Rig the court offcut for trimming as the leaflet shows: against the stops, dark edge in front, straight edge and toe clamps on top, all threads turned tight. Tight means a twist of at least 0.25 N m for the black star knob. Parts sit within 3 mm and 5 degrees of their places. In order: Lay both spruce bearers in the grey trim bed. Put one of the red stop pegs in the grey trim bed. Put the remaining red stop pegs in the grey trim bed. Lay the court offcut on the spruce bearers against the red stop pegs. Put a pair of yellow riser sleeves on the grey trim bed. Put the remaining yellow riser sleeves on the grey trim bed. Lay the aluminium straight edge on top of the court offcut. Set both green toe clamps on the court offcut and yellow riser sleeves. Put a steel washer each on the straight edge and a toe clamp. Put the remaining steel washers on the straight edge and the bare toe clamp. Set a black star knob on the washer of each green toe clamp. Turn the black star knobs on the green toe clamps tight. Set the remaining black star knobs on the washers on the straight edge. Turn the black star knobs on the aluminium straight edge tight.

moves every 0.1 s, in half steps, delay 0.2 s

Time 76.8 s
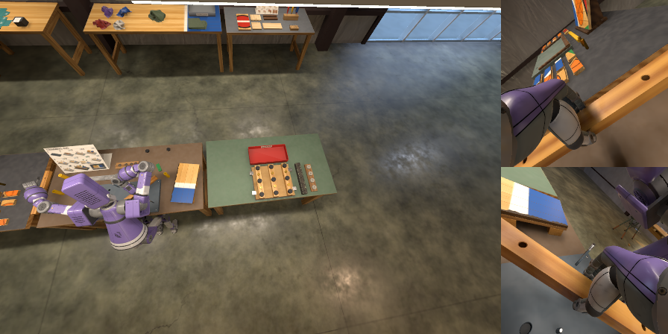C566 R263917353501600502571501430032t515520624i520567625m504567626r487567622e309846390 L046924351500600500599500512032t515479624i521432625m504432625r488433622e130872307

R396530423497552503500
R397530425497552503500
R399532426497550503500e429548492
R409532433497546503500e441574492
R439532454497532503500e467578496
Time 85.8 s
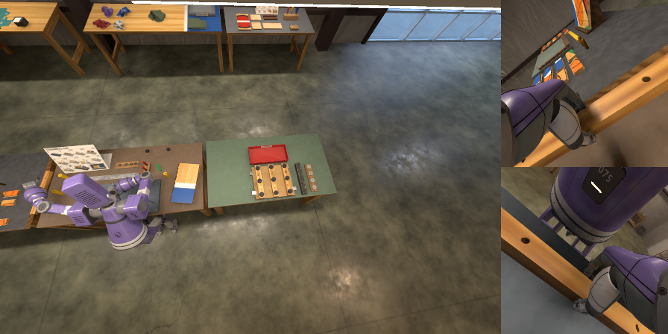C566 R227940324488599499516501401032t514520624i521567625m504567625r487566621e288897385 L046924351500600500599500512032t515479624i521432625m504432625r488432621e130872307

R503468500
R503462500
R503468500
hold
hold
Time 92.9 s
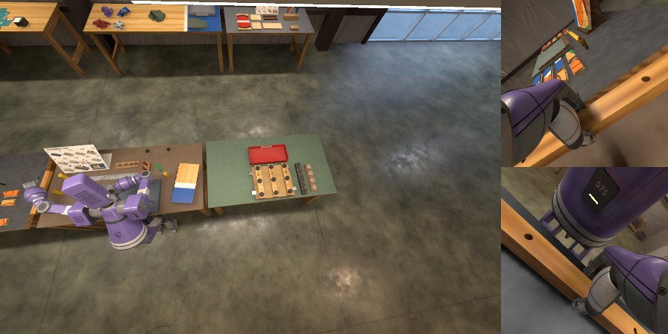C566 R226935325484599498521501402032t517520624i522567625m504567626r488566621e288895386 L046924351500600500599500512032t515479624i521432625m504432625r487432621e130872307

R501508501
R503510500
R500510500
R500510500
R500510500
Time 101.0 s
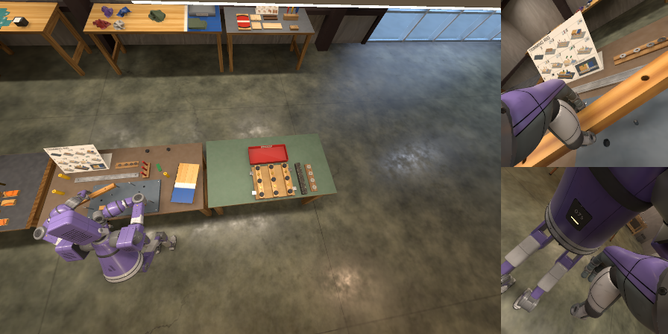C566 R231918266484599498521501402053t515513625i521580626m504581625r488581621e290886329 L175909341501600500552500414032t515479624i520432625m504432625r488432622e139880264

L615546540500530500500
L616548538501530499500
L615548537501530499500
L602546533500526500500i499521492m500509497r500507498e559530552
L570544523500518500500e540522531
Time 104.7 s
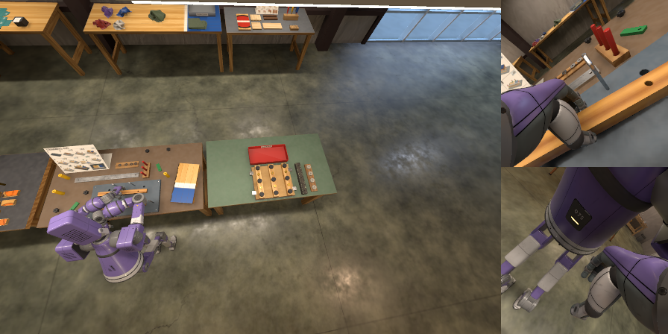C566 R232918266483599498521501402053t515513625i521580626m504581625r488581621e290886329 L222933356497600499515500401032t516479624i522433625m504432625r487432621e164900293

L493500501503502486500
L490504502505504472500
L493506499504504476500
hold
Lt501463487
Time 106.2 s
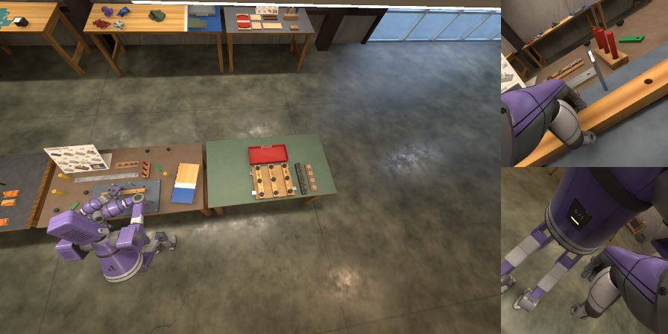C566 R231918266483599498521501402053t515513625i521580626m504581625r488581621e290886329 L222936357511599502513500401032t515479624i522433625m504432625r487432622e159902286

L503510500
L503510500
L503510500
L503510500500500500500
hold
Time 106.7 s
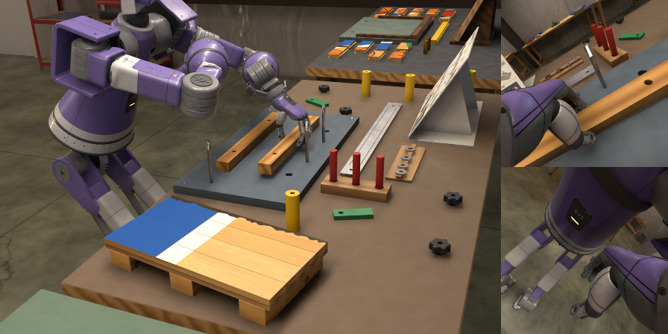C525 R439647689507599515406501535053t515513625i521580626m504581625r488581621e461615606 L521668648496599490409500542032t515479624i522433625m504432625r487432622e494632739

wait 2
L498502500t501481496i499511497m500504499r501503499
Lt501500500i500501500m500501500r500501500
Lt500501500i500499500m500499500r500499500
Lt500501500i500498500m500498500r500498500
Lt500501500i500498500m500498500r500497500
L500502500t500502500i500498500m500497500r500497500
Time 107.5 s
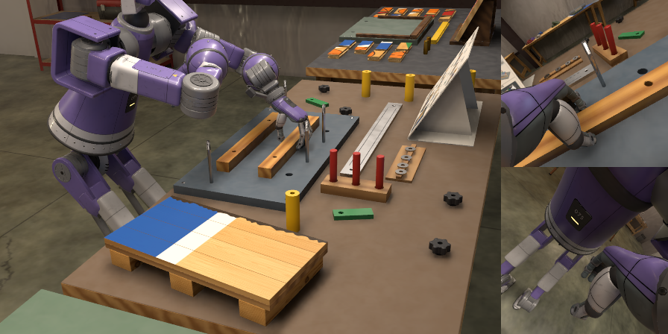C525 R439647689507599515406501535053t515513625i521580626m504581625r488581621e461615606 L521669648496599490409501542035t515481625i522431625m504431625r487432622e493633739

Lt500506500i500491500m500492500r500491500
Lt500506500i500490500m500491500r500490500
Lt500504500i500493500m500492500
Lt500501500m500494500
Li499499500
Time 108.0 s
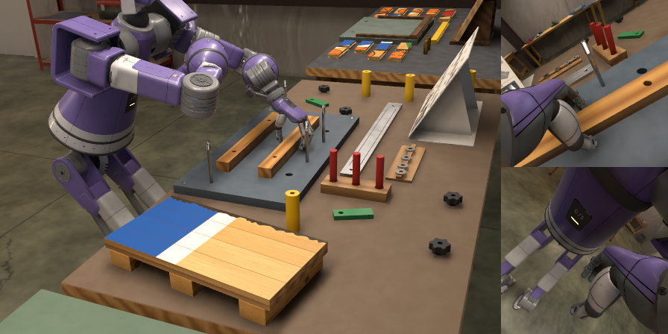C525 R439647689507599515406501535053t515513625i521580626m504581625r488581621e461615605 L520670648496599490409500542050t515487625i522421625m504422625r487421622e493633738

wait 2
Lm500501500
hold
Lm500502500
hold
L500486500
L500464500e513480497
L503438507
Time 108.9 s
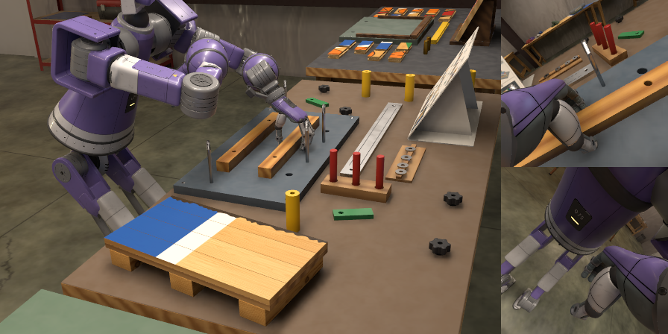C525 R439647689507599515406501535053t515513625i521580626m504581625r488581621e461615606 L520670648496599490409500542053t515487625i521420625m504419625r487419622e493633739

L508418520502502500500
L517412545504500499500t500499500
L527422573507500497500
L533436593
L538442600506500499500e482442582
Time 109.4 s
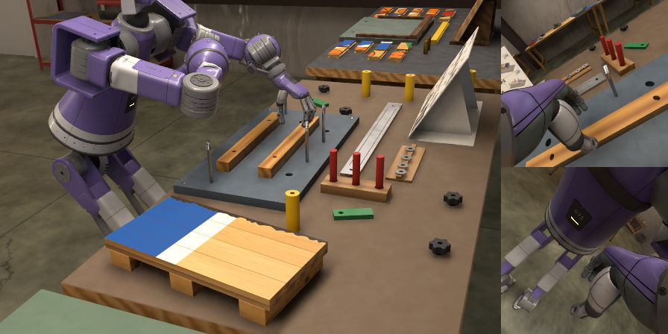C525 R439647689507599515406501535053t515513625i521580626m504581625r488581621e461615606 L523651655496600492409500542052t515487625i521420625m504420625r487419622e497625741

L538442600507500497500e475444577
L538440598507500497500e471450569
L537444596507500497500e468454563
L537446596507500497500
L530456580
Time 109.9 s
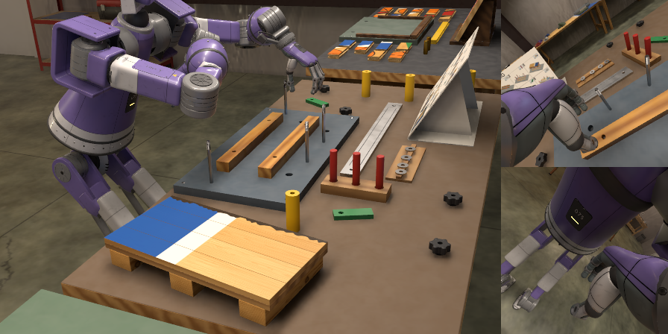C525 R439647689507599515406501535053t515513625i521580626m504581625r488581621e461615605 L533636681498600497409500542052t515487625i521420625m504420625r487419622e492612760

L521474556504500499500
L512488529
hold
hold
hold
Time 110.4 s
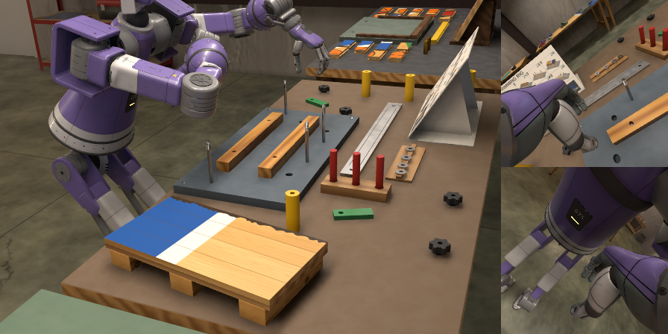C525 R439647689507599515406501535053t515513625i521580626m504581625r488581621e460615605 L538628696500600501409500542052t515487625i521420625m504420625r487419622e485604771

Ri500502500
Rt500494501i501508501m501504501r500494498
Rt500485500i501513501m501512501r500474487
Rt500479499i502520499m502520501r501463468
Rt500481498i502518498m502521500r502469453
Rt500488498m502514499r502484462
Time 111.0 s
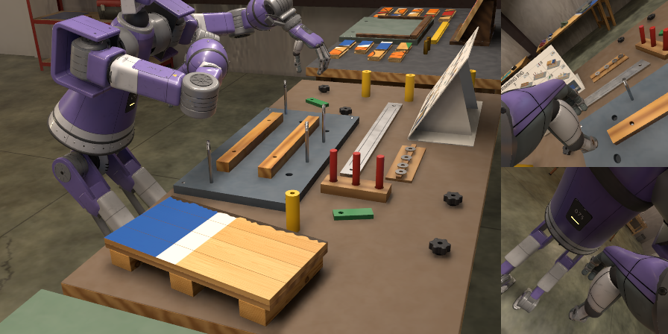C525 R439647689507599515406501535071t515503625i522591627m504589626r488563614e461615605 L538628696500600501409500542052t515487625i521420625m504420625r487419622e485604771

Rr501496480
Rm500502499r501499493
Rr500501495
B504499504
B515498515
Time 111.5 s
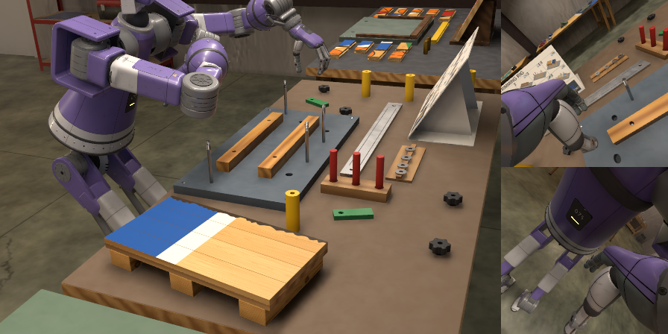C525 R439647689507599515406501535096t515488623i524605624m506606625r490539569e461615605 L538628696500600501409500542052t515487625i521420625m504420625r487419622e485604771

B530497530
L507504497 B545496544
B554495553
B557495555
B555495554
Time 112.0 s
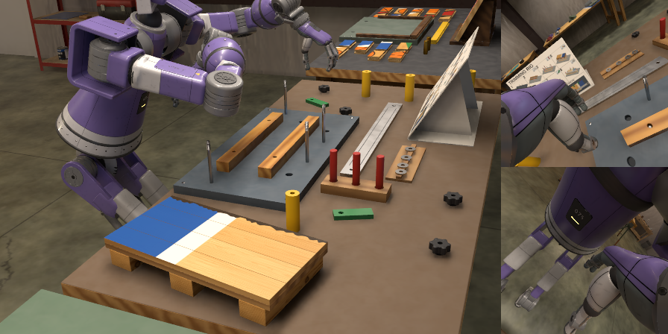C525 R450647686506599516403501526096t515488623i524606624m506607625r490540566e476615605 L548628704500600501406500533052t515487625i521420625m504420625r487419622e487604772

B546496546
B532497533
B515498516
hold
hold
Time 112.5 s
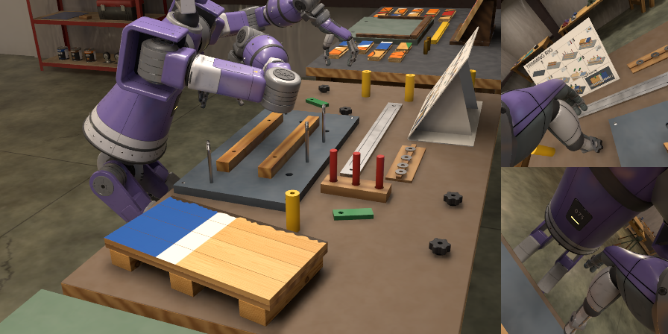C525 R470647684502599516400501510096t515488623i524606624m506606625r490540566e510615609 L565628717499600501402499518052t515487625i521420625m504420625r487419622e493604775

hold
hold
hold
hold
hold
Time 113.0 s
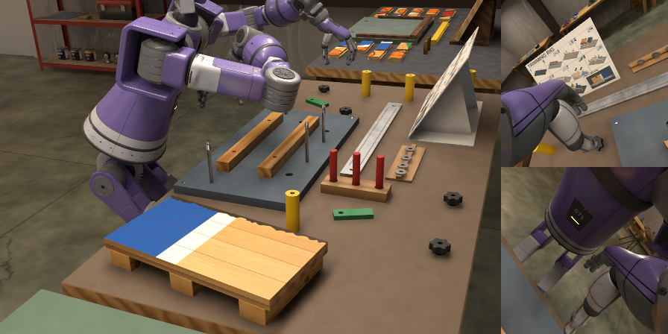C525 R469647684503599516400501510096t515488623i524606624m506606625r490540566e511615610 L563628717500600501402500518052t515487625i521420625m504420625r487419622e492604775

R516500481500494500500t500501500i500498500m500499500
R537500461498486500500t500503501i500496501m500497500
R558498437496478499500t500504501i500496501
R574496420497470497500t500514504i500490502m500492501r500500498
R583498407495466497500t500505500i500497500m500496500r500499500
R586498404495464497500t500506501i500497500m500497500r500499500e493460435
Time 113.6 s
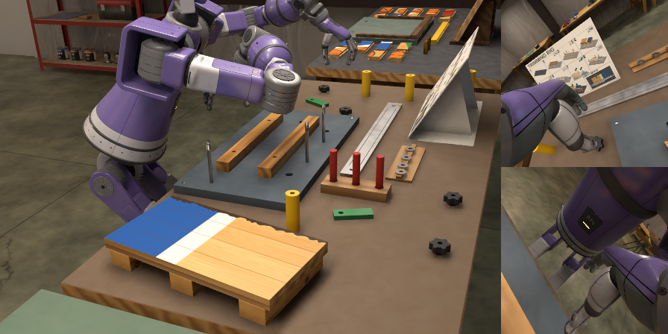C525 R476647677502599516400502500096t515490624i524602625m506604625r490540566e511614603 L563628717500600501402500518052t515487625i521420625m504420625r487419622e493604775

R586498406494464499500t500515501i500494501m500493500r500500498e496430440
R588496404493464496500t500501500i500497500m500496500r500501501e495406446
R588496404493466496500t500499499i500497500m500495500e491398455
R586496406495466497500t500495498i500500499m500495500r500500502e487400466
R586498406495466497500t500499499i500498499e485408476
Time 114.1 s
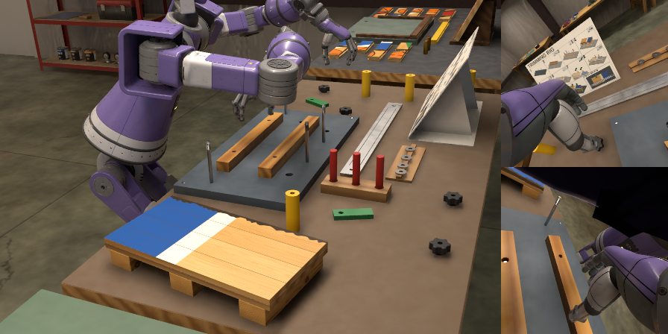C525 R498646652499599512405503469073t515506626i524593627m506595626r490540564e509601587 L563628717500600501402500518052t515487625i521420625m504420625r487419622e493604775

R588498402495464497500t500503500i500497500m500495500e484410486
R588498404495464497500t500505500i500496500m500495500e484412501
R586496404493466496500t500507500i500495500m500495500e485432503
R588496402493466496500t500504500m500495500e490468498
R588498404495464497500t500504500i500496500m500495500e494494491
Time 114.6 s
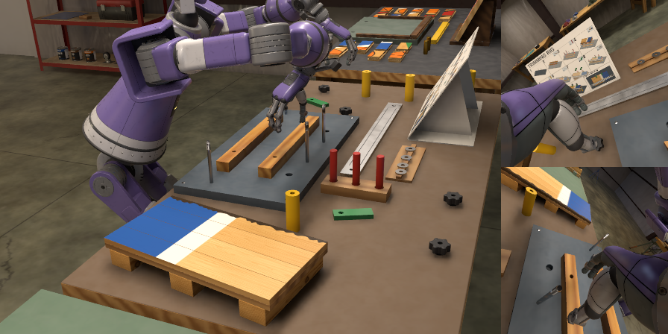C525 R520645628498600508419503441071t515503625i524590626m506589626r490540566e505577581 L563628717500600501402500518052t515487625i521420625m504420625r487419622e493604775

R588498402495464495500t500504500i500495500m500495500e496502489
R586498406493466494500t500506500i500495500m500495500e496502491
R583498407493466496500t500504500i500495500m500495500
R580498415493468496500t500504500i500495500m500495500
R562500431495474495500t500504500i500495500
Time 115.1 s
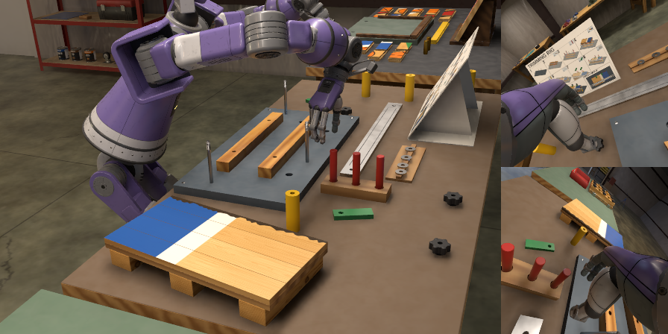C525 R543645602498600504441502419056t515510625i524583625m506581626r490540566e503574579 L563628717500600501402500518052t515487625i521420625m504420625r487419622e493604775

R545500450497480495500t500504500i500496500
R524500474497490497500t500504500i500497500
Rt500507499i500496500m500496499r500500499
Rt501514498i500493499m500493498r500500497
Rt499500500i500501500m501500500r500501500
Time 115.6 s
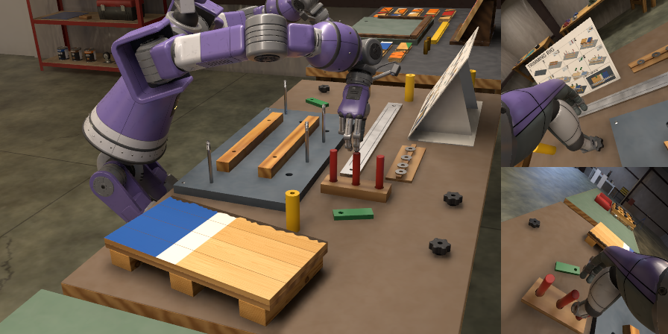C525 R557644587499600500458500409045t515516625i523576625m506576626r490540566e504575579 L563628717500600501402500518052t515487625i521420625m504420625r487419622e493604775

R500504500i500502500m500503501r500500501
R502516502m500504501
R503530505t500499500i500499500m500499500
R503536505502498498500t501506499i500497500m500497499r500500499
R502536502t500503500i500498500m500498500r500499500
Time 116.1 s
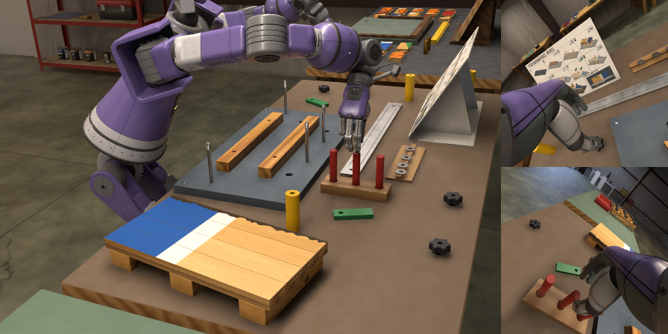C525 R557645587500600500458500409041t515519624i524575625m506575625r490540566e504576579 L563628717500600501402500518052t515487625i521420625m504420625r487419622e493604775

R500532502500500500500t500502500r500499500
R500528502t500507499i500497499m500496499r500500499
R500516500t500501500i500499500m500499500r500501500
Rt500506499i500496500m500497499r500501499
Rt500497501i500500501m500500501r500500501
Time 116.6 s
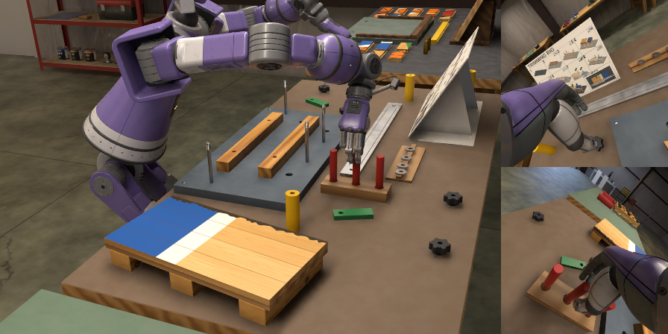C525 R558654588500600500459500409033t515523624i524572625m506572625r490540566e505581580 L563628717500600501402500518052t515487625i521420625m504420625r487419622e493604775

Rt500500501i500499501m500498501
Rt500502501i500495500m500496501
Rt500504500m500495500
Rt500505500i500493500m500494500
Rt500505500i500495500m500494500
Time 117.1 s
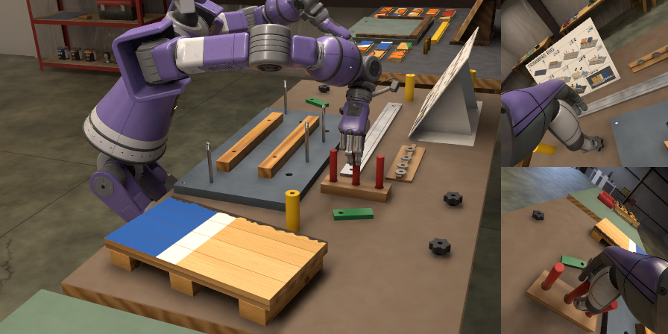C525 R558655587500600500459500409028t515526625i524569626m506569626r490540566e505581580 L563628717500600501402500518052t515487625i521420625m504420625r487419622e493604775

Ri500495500m500495500
Rt500505500i500494500m500494500
Rt499500500i500494500m500499500
Rt500502499i500498499m500498499
Rt501509497i499497498m500496498r500500499
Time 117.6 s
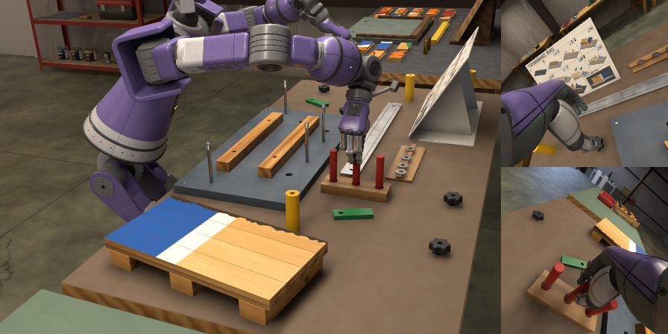C525 R558655587500600500459500409014t515531625i524560626m506561626r490540566e505581580 L563628717500600501402500518052t515487625i521420625m504420625r487419622e493604775

Rt502516495i499496498m500493497r500500497
Rt501514496i499495498
Rr500500497
Ri499494498r500500497
hold
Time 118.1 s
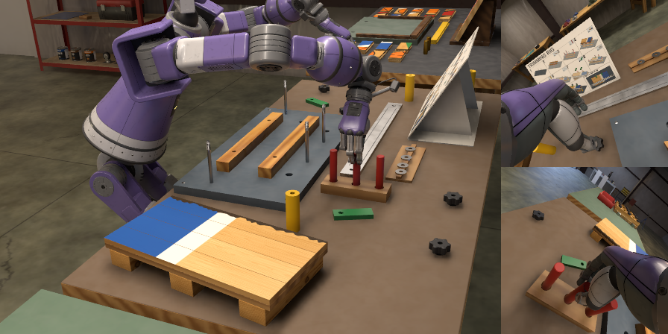C525 R558655587500600500459500409011t515533624i524559625m507560626r490540564e505581580 L563628717500600501402500518052t515487625i521420625m504420625r487419622e493604775

Rr500500497
hold
R500496500r500501497 L499500504
R500476500 L495500522
R499452504500498500500 L490500545
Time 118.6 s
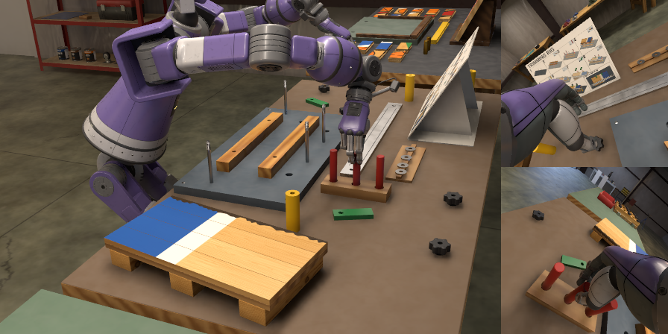C525 R558655587500600500459500409011t515533624i524558625m507560626r490540559e505581580 L563628717500600501402500518052t515487625i521420625m504420625r487419622e493604775

R499430522500490500500m499493497r500501498 L482500576
R498420547500478500500 L477500597
R494430578500462500500e495446523 L474500611
R492446603500448500500r500502499 L473500615
R492456613500442500500t502513496 L476500611498500500500
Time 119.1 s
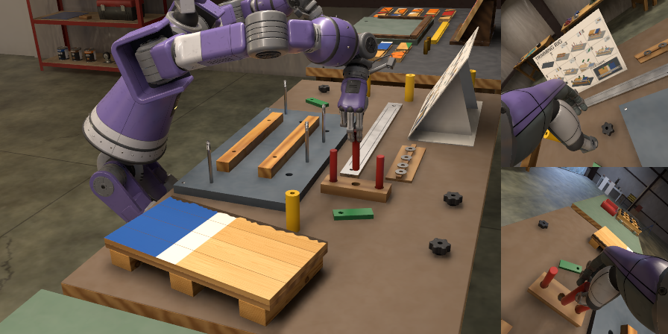C525 R558640594501600500469500405011t515533624i524558625m506560625r490542556e504574580 L559628735500600501402500518052t515487625i521420625m504420625r487419622e480597782

R493458617500442500500t502515496i498493498m500492497 L478498604
R492460615500444500500t502515495m500492496 L483500580
R492460615500444500500t501513496i499494498m500493497 L488500555
R493458617502442500500t501511497 L494500529
R494460615502446502500t501512496e500472555
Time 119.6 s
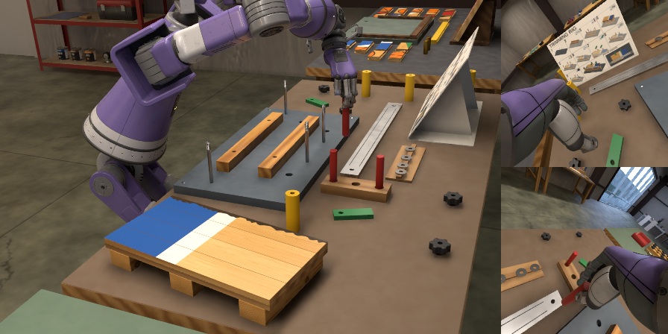C525 R555628624501600500520500402011t516533624i523559625m506560625r490544555e504563590 L554628760500600500402500518052t515487625i521420625m504420625r487419622e459582786

R491462617500446502500
R490472614500446500500t501513496
R490498612502448500500t501512496
R491528610502448500500e518526549
R491562598502454500500t501514496e535570538 Le500510502
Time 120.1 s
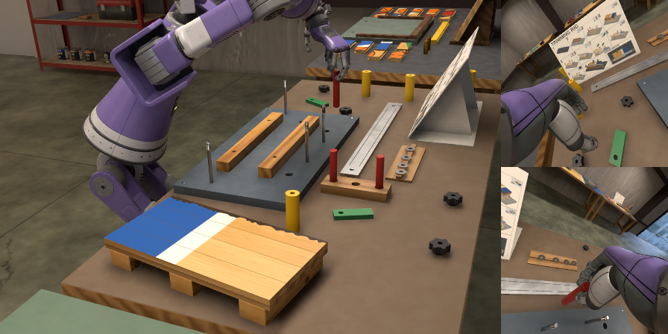C525 R553619654500600500565500424011t516533624i524558625m506560625r490544555e505557605 L553628762500600500402500518052t515487625i521420625m504420625r487419622e457581786

R492584584500462498500t501516495i498493497m499492496e541606527
R493594572502468498500t501517494m499491496e537618526
R493590564502470500500e526616524
R497570542502482500500e513588515
R498554520500492500500e507570508
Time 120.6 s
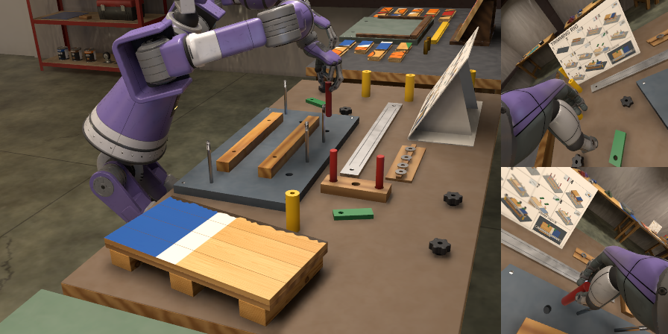C525 R550637678500600500588500453011t515533624i524558625m506560625r490544555e513576615 L553628762500600500402500518052t515487625i521420625m504420625r487419622e458583786

R499528506t501514496i499493498m500492497
R500512502500498498500t501511497i499494499m500493498
R500502500m500493497
hold
hold
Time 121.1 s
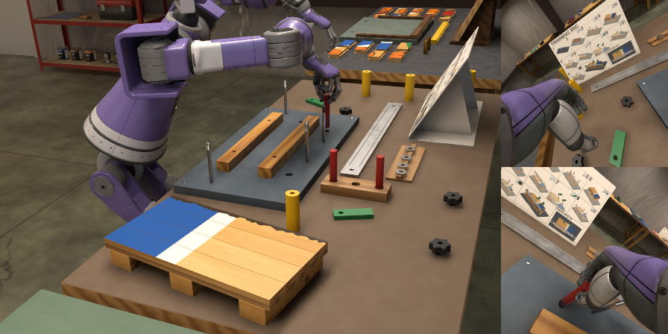C525 R550647682500600500591500459011t516533624i524558626m506560626r490544555e514591618 L553628762500600500402500518052t515487625i521420625m504420625r487419622e458582786

R500504498
R500508498
R500510500502500500500
R500512500
R498512500
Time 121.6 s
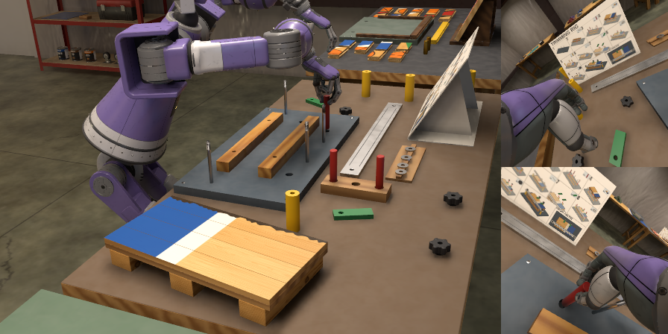C525 R550648682500600501591500459011t516533624i524558626m506560625r490544555e514591618 L553628762500600500402500518052t515487625i521420625m504420625r487419622e458582786

R498510500e500520498
R500510500e500526500
R500512500e500524500
R500512500t500512496m500494497e500516502
R500512500
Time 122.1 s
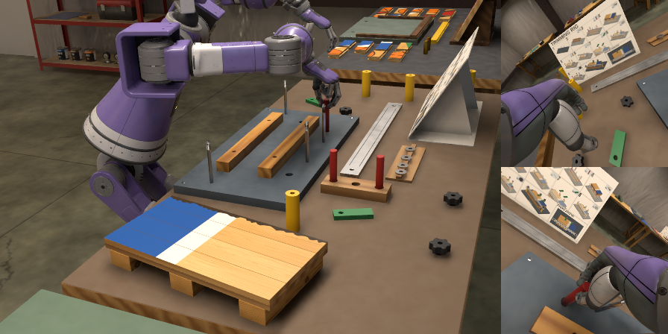C525 R550651682500600501591501459011t516533624i524558626m506560625r490544555e515595617 L553628762500600500402500518052t515487625i521420625m504420625r487419622e458582786

R500510500
R500510500
R500510500
R500510500
R500508500
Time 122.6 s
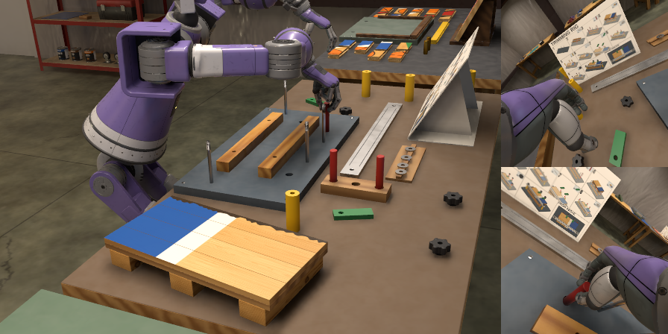C525 R550654682500600501591501459011t515533624i524558626m506560625r490544555e514598617 L553628762500600500402500518052t515487625i521420625m504420625r487419622e458582786

hold
R500500500
hold
Rt500509498i499496498m500495498
Rt500503499i500499499m500498499
Rt500499500i500501500m500501500
Rt500499500
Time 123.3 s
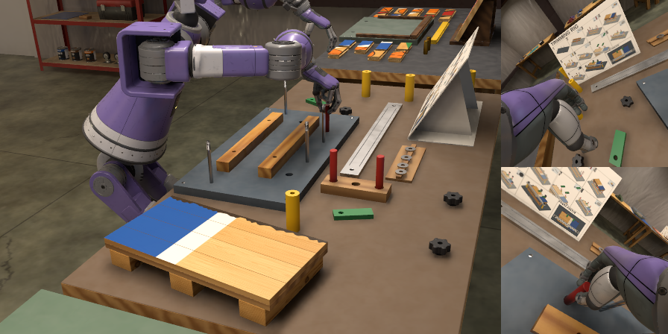C525 R550655682500600501591501459011t515533624i524558625m506560625r490544555e514599617 L553628762500600500402500518052t515487625i521420625m504420625r487419622e458582786

Rt500498500i500502500m500502500
Rt500498500i500503500m500503500
Rt500495500i500508500m500506500r500499502
Rt500493500i500510500m500508500r500498505
Rr500497506
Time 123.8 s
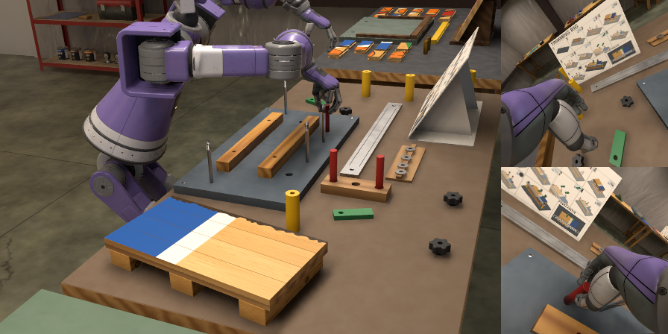C525 R550655682500600501591501459018t515530624i524561626m506563625r490544555e514599617 L553628762500600500402500518052t515487625i521420625m504420625r487419622e458582786

Rr500498507
Rr500499505
Rr500500504
Rr500500502
Rm501500500
